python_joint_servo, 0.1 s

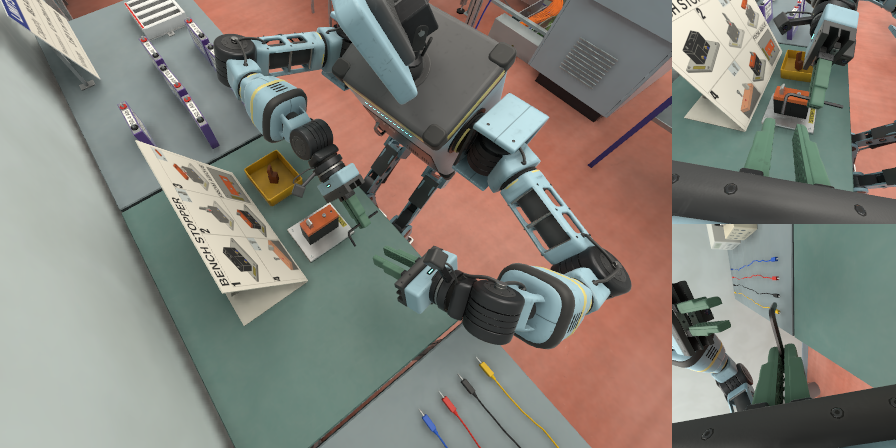R joints 137 18 -91 109 -89 27 96, 434 166 188, 10 88 -47, 14 -48 -87, 4. L joints 118 71 -61 102 -39 75 -60, 475 262 236, 8 -86 -50, -98 1 -17, 20. Torso joints 346. Base. Camera 671 345 810, -28 -31 -91, -73 68 -1
right.servo_j([2.395, 0.307, -1.596, 1.902, -1.559, 0.472, 1.673])
right.gripper.move(0.004)
left.servo_j([2.066, 1.246, -1.069, 1.777, -0.688, 1.315, -1.044])
left.gripper.move(0.020)
torso.move(0.346)
base.move(0.000, 0.000, 0.000)

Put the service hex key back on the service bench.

right.servo_j([2.381, 0.308, -1.598, 1.902, -1.576, 0.453, 1.665])
right.gripper.move(0.000)
left.servo_j([2.063, 1.247, -1.070, 1.778, -0.689, 1.313, -1.047])
torso.move(0.347)
